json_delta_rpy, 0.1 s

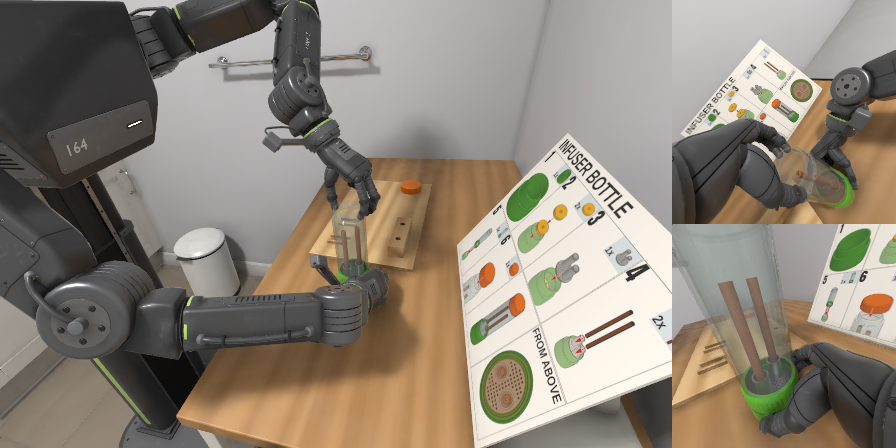R 516 41 18, -46 61 -65, 80 60 0, 56, tips 12 3 104, 20 72 105, 5 71 105, -9 36 47, -19 36 42. L 511 45 187, 0 1 -100, -94 34 1, 45, tips 13 -8 104, 20 -65 105, 5 -67 105, -9 -36 47, -18 -35 42. Base. Camera 621 -419 471, -24 80 -55, 97 23 -8

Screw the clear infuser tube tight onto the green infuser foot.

{"right": {"grip": 0.51}, "left": {"position": {"x": -0.1, "y": -0.4, "z": 0.2}, "rotation": {"roll": -0.2, "pitch": 0.3, "yaw": -7.7}, "grip": 0.37}}
